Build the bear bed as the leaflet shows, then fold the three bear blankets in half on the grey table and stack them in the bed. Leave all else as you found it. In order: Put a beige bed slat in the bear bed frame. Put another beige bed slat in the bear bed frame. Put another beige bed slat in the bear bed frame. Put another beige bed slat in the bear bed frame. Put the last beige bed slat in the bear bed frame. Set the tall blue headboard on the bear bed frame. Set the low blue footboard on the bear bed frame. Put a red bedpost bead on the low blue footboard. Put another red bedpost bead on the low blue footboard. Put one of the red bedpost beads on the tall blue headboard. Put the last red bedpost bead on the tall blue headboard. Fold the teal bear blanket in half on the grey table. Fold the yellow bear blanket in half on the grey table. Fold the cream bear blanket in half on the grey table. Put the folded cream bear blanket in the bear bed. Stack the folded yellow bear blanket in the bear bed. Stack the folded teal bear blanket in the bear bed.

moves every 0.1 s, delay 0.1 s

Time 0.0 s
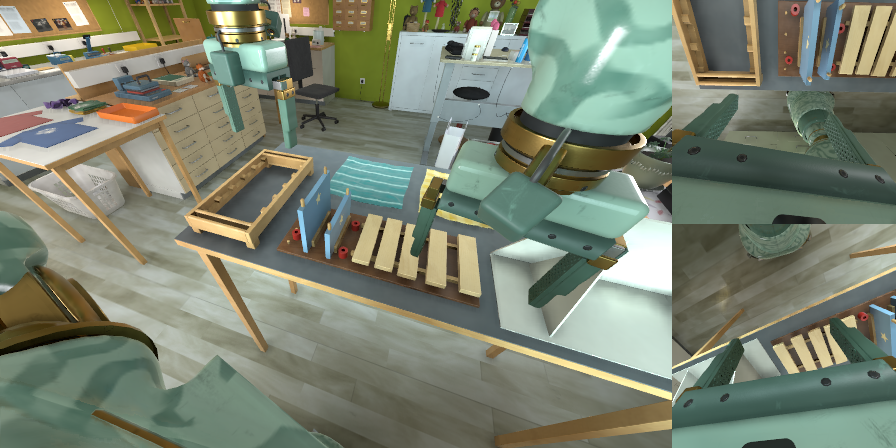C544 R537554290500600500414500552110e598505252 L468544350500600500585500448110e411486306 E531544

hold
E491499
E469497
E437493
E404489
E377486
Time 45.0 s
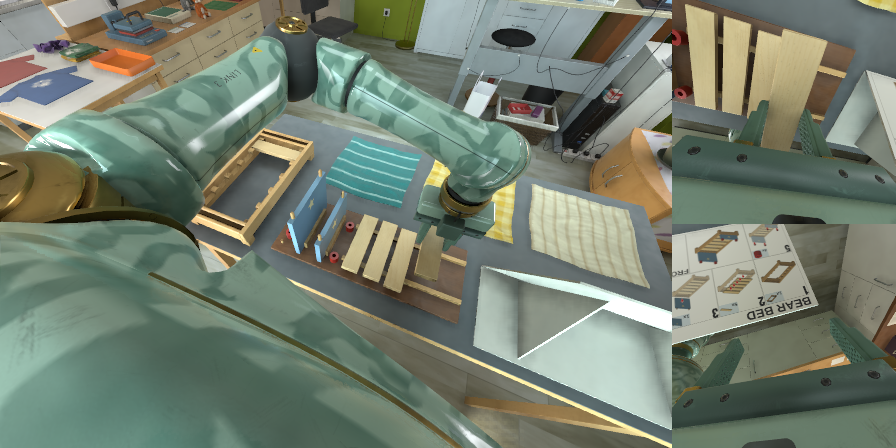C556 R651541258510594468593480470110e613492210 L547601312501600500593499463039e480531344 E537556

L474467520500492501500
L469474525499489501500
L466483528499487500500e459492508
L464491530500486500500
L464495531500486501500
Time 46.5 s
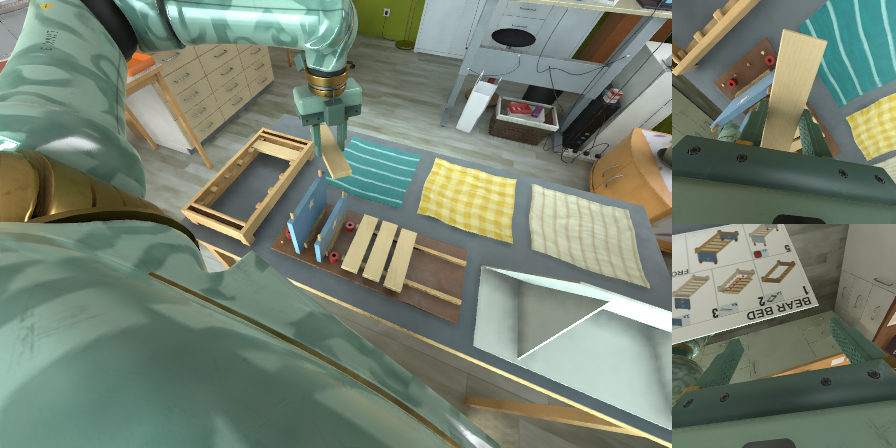C556 R651541258510594468593480470110e613492210 L494584356500600500594500534039e422525343 E537556

L467501526500484501500
L468502525500483501500
L468502524501483500500
L467502524501483500500
L468502524500483500500
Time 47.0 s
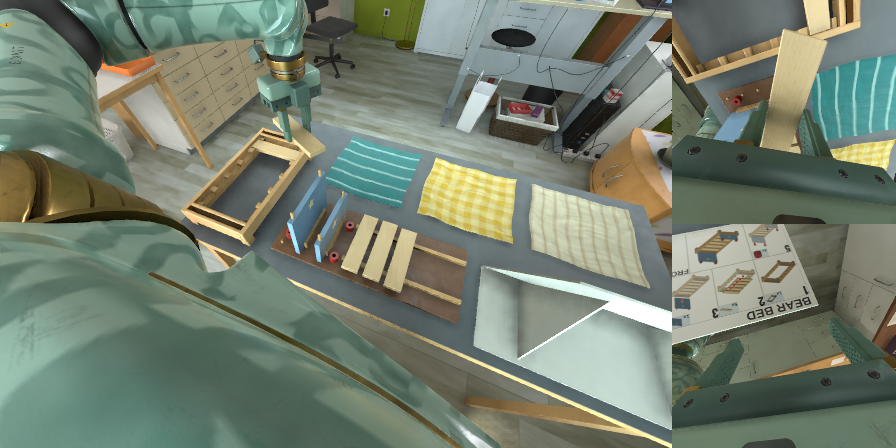C556 R651541258510594468593480470110e613492210 L476585371500600500579500562039e411528338 E537556

L468503524500483501500
L468504524500484501500
L468508524500484500500
L468515523501484500500
L472525520501486501500
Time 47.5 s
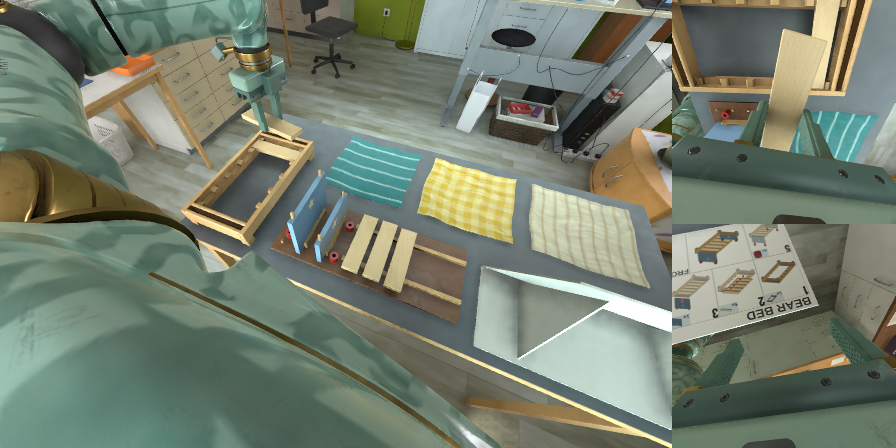C556 R651541258510594468593480470110e613492210 L459587384500600499556501583039e406531335 E537556

L478534515501490501500
L486541510501494500500
L492544505
L496541502
L498535500501500500500
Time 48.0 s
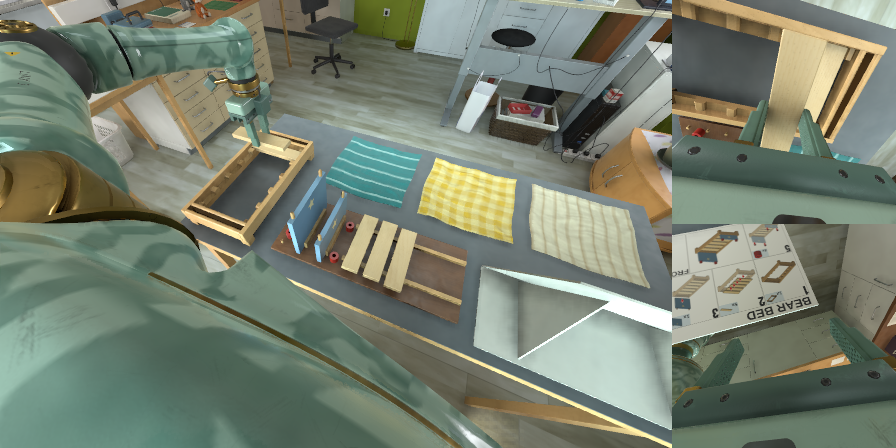C556 R651541258510594468593480470110e613492210 L449606392500600499541501591039e406535335 E537556

L499525500
L500515500
L500506500
hold
L500499499
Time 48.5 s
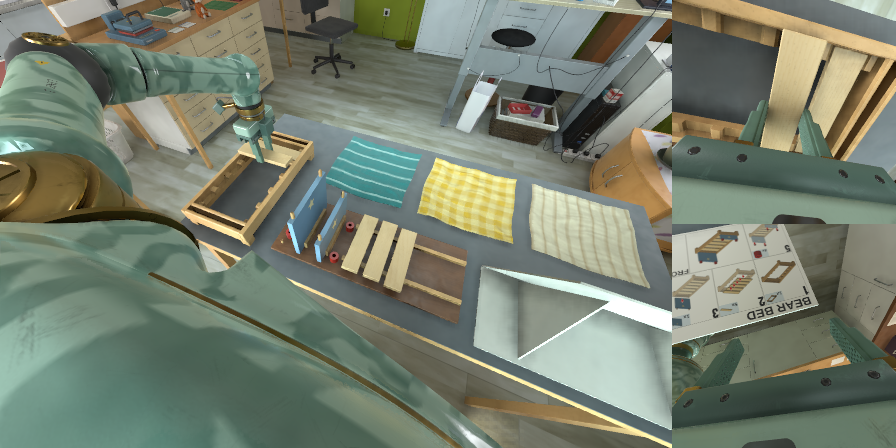C556 R651541258510594468593480470110e613492210 L448619392500600500541500591039e408538336 E537556

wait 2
L500500499
L499502498
L499504498500500501500
L499504499
L500505499
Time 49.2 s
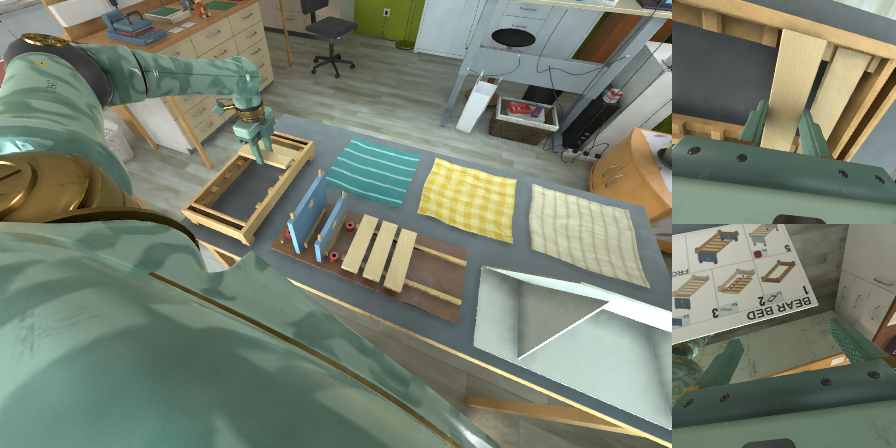C556 R651541258510594468593480470110e613492210 L448620391499600500541500591039e408538336 E537556

L500505499
L500505500
L500505500
L500505500
L500505499
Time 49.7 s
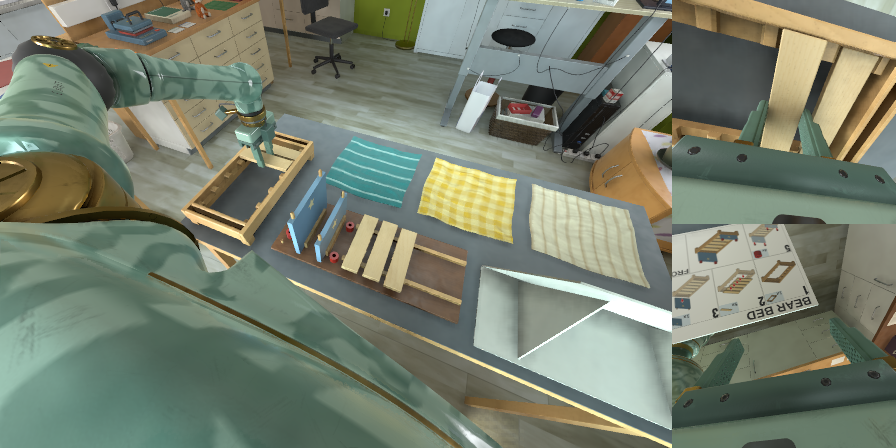C556 R651541258510594468593480470110e613492210 L448623391499600500541501591039e409539337 E537556

L499505499
L500499500
L500496500
hold
hold
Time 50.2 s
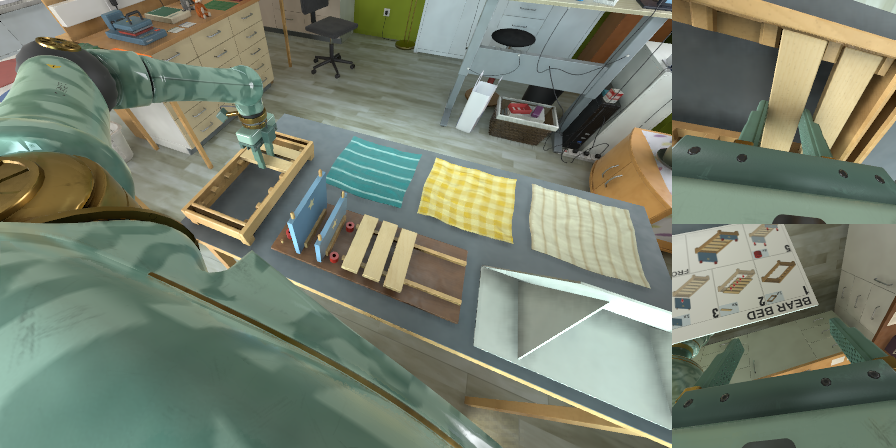C556 R651541258510594468593480470110e613492210 L448624391499600500541501591039e409539337 E537556

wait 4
L499500499
L499502499
L500503499
L500503499
L500503499
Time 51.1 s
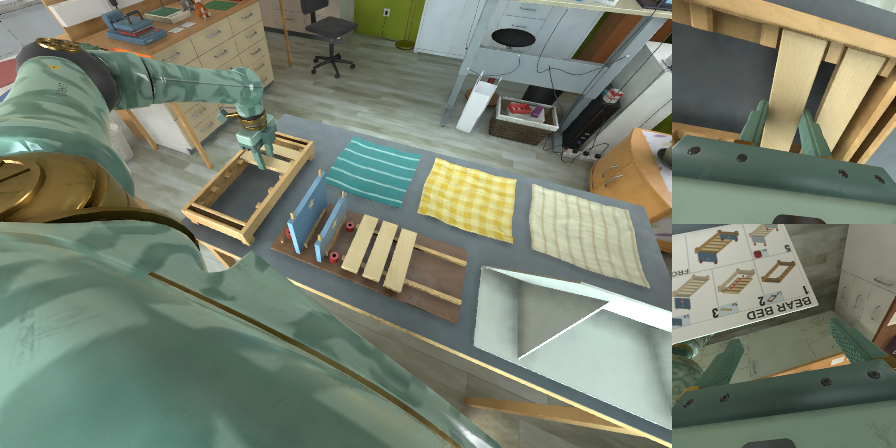C556 R651541258510594468593480470110e613492210 L448625391499600500541500591039e409540337 E537556

L500503500
L500502500
L500502500
L500503499
L500500500
hold
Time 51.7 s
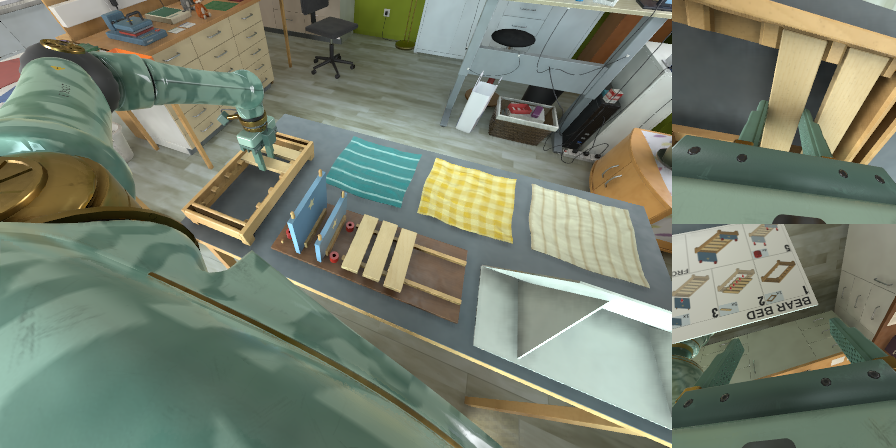C556 R651541258510594468593480470110e613492211 L448626391499600500541500591039e410540337 E537556

hold
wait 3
L500500499500500500510
L500500499500500500506
hold
hold
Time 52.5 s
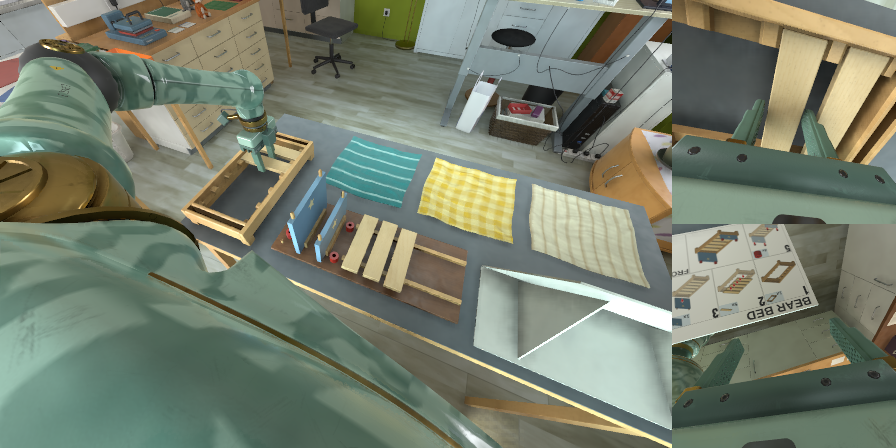C556 R651541258510594468593480470110e613492210 L448626391499600500541500591045e409540337 E537556

hold
L499497500
L500494500
L500489499
L500485499
L500480499
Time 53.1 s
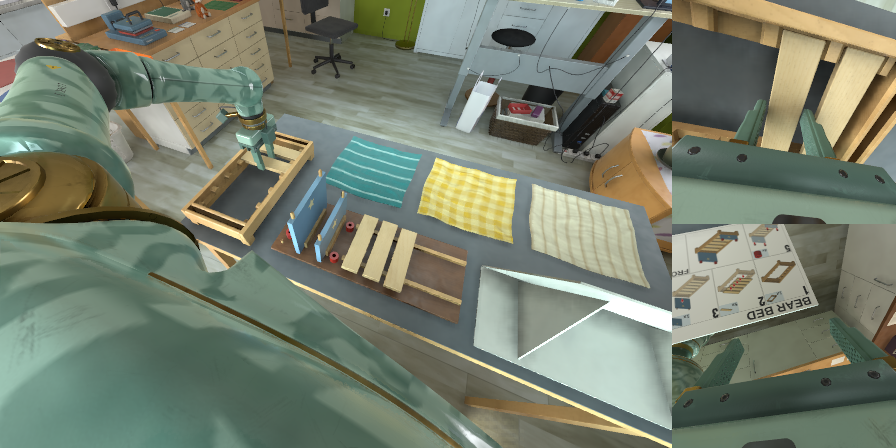C556 R651541258510594468593480470110e613492210 L448623391499600500541500591045e409539336 E537556

L500479500
L499486500
hold
hold
hold
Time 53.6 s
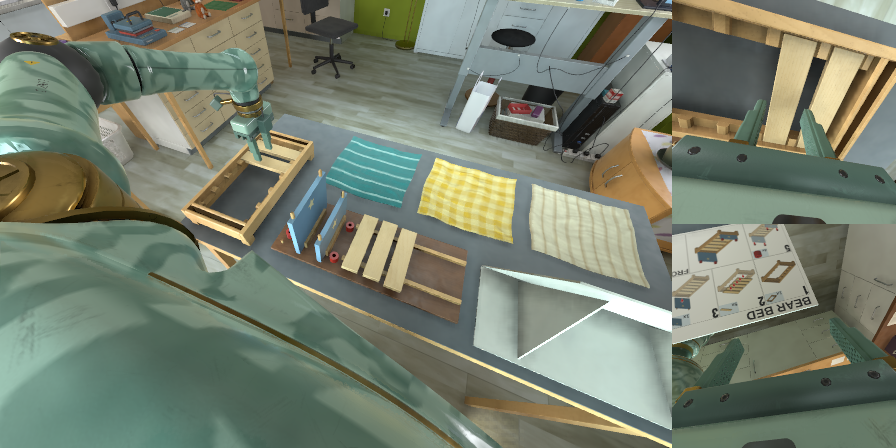C556 R651541258510594468593480470110e613492210 L448616391499600500541500591045e407538335 E537556

hold
L502495499500500499500
L503488498
L505478497500502500500
L508469496500503500500
L511461495499504500500
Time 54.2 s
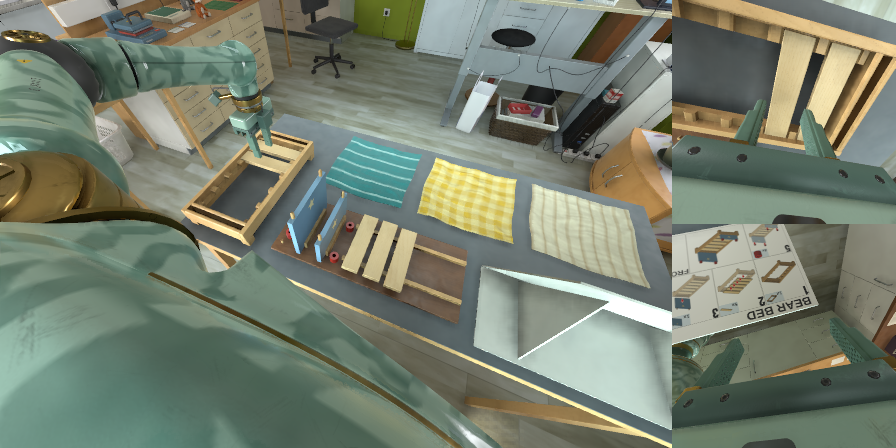C556 R651541258510594468593480470110e613492210 L449611390500600500542500591045e406537334 E537556

L514457493499505499500
L521459488500509499500
L526466483500513500500
L529475479500516500500
L530484478499517500500
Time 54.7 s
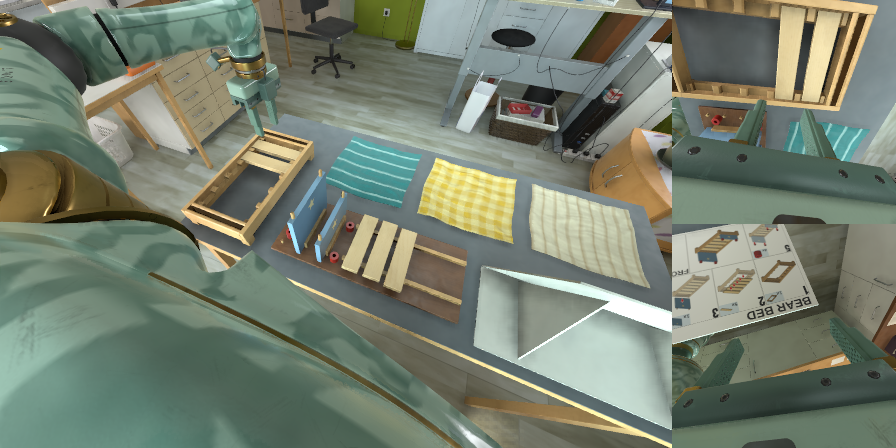C556 R651541258510594468593480470110e613492210 L458590385501600500554499584045e405533334 E537556

L529491478499517500500
L528495478500517500500e509494507
L528497478500517500500e511494507
L529497478500517500500e513496508
L529497477499518500500e514497509
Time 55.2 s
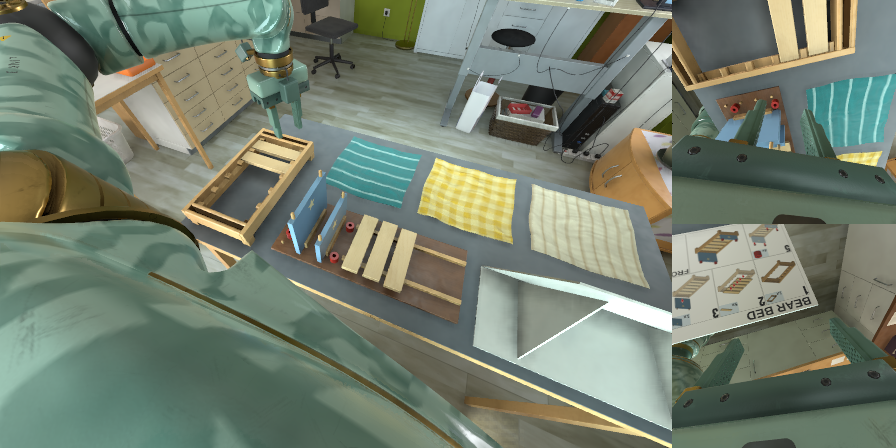C556 R651542258510594468593479470110e613493210 L474585374500600500578500562045e410530337 E537556

L529497477499518499500e515496508
L529498477500517499500e517495507
L529498476500517500500
L530499474500517500500
L532501473500517499500
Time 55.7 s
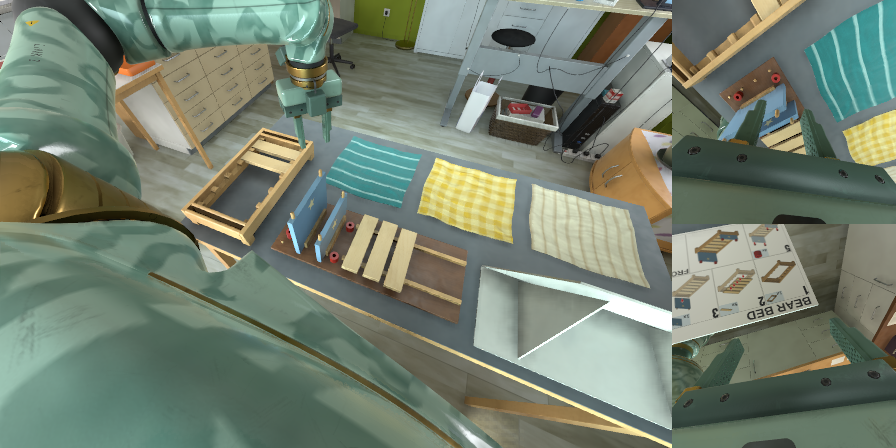C556 R651541258510594468593480470110e613492210 L490584361500600500594500534045e419528342 E537556

L534504471500517499500
L535506469500517500500
L534508467500515500500
L534509467500514499500
L534510467500514499500
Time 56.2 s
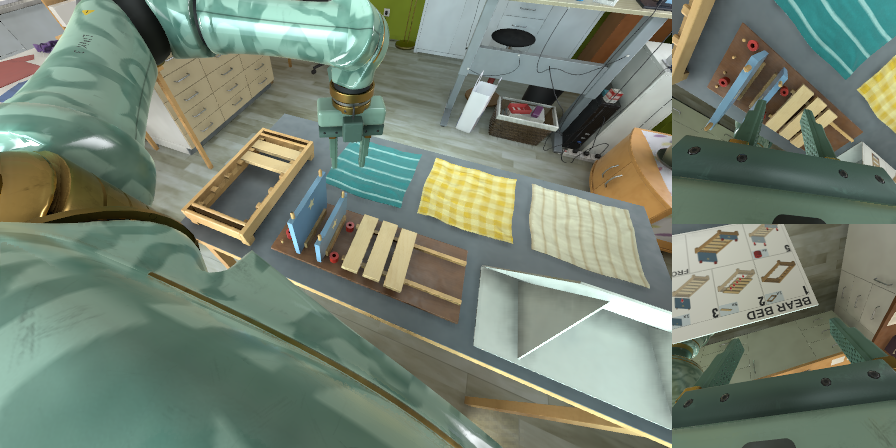C556 R651541258510594468593480470110e613492210 L508586345500600500600500503045e435527347 E537556

L533510467500514500500
L533511467500513500500
L534512467500513499500
L533513467499513499500
L531515469500513500500
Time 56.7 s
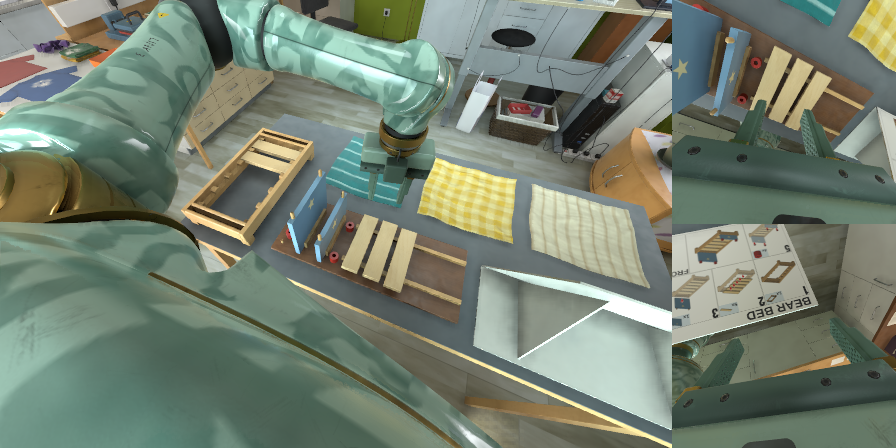C556 R651541258510594468593480470110e613492210 L528593325500600500597500475045e462529349 E537556

L527523473500511500500
L522533478500508499500
L513542487500505499500e517533495
L505546495e507536496
L500543500
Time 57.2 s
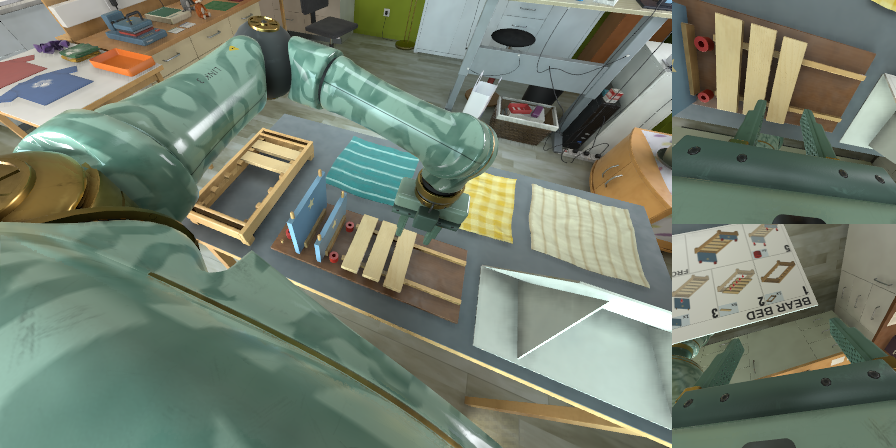C556 R651541258510594468593480470110e613492210 L540610314500600500592500460045e476543346 E537556

L499537501
L499527500
L499516500
L499507500
hold
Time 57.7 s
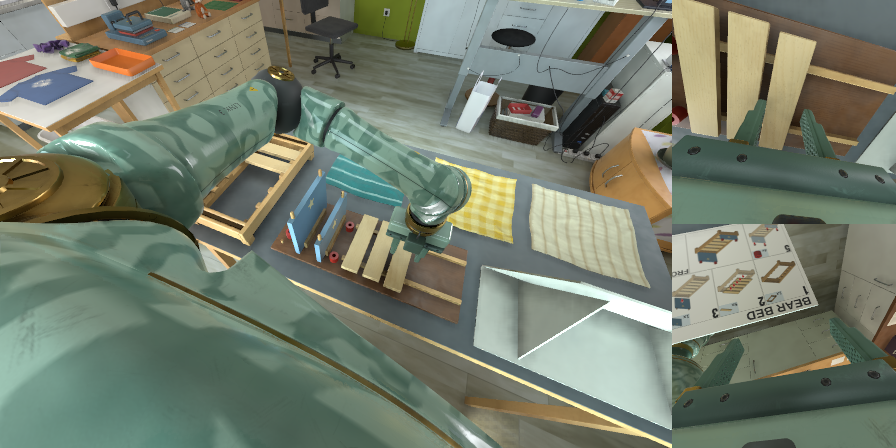C556 R651541258510594468593480470110e613492210 L540625313501600499592499460045e476551344 E537556

hold
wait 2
L499501500
L499502500500501500500
L499504500
L499505500
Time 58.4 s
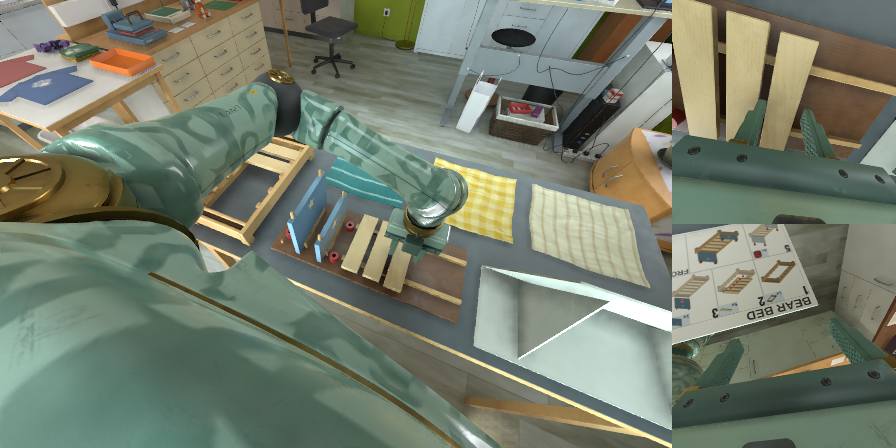C556 R651541258510594468593480470110e613492210 L540626314501600500591499459045e476552344 E537556

L499505500
L499505499
L499506499
L500500500
hold
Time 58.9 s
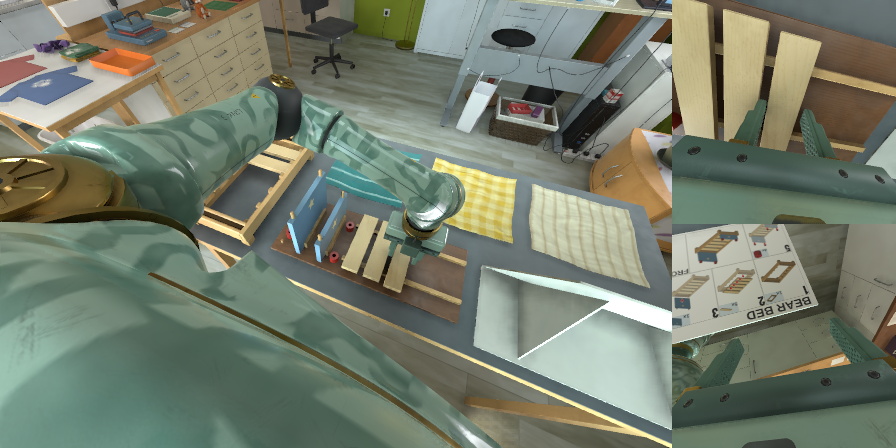C556 R651541258510594468593480470110e613492211 L540628314501600500591499459045e476553344 E537556

L500500500
L499499499500500500500
hold
hold
hold
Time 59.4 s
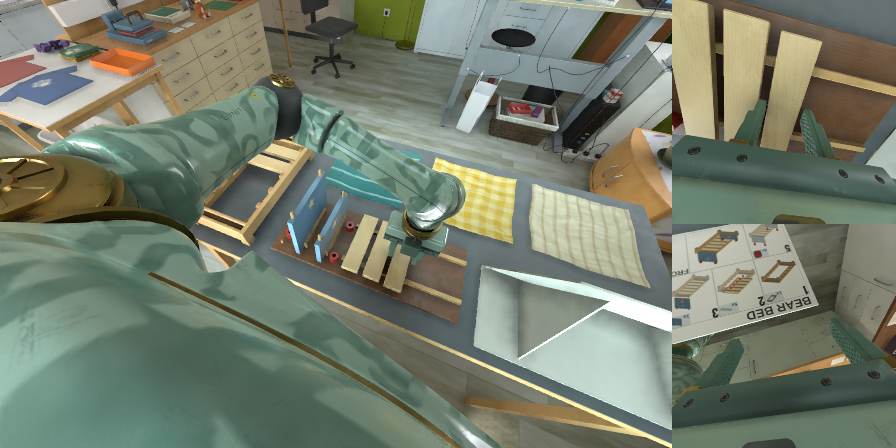C556 R651541258510594468593480470110e613492210 L539628314500600500591499459045e476553344 E537556

hold
L500499499
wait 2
L500501500
L500503500
L500504500
L500504500
L500504500
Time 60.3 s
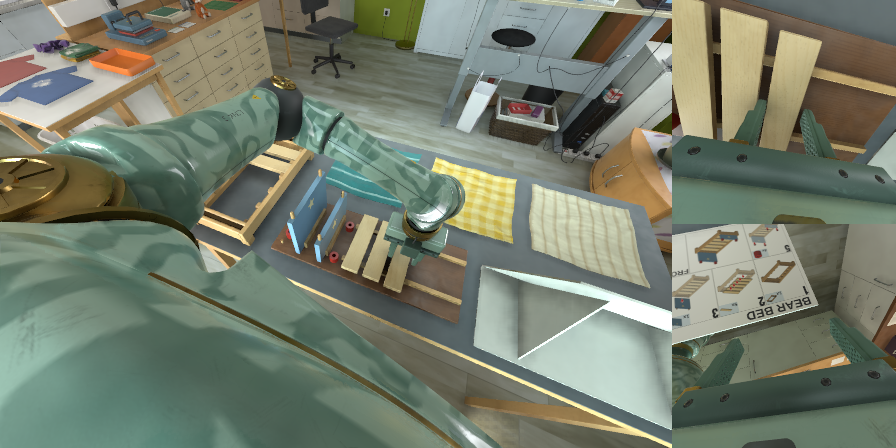C556 R651541258510594468593480470110e613492210 L540629313500600500591499459045e476554344 E537556

L499504500
L499503500
hold
hold
L500499499500500500460
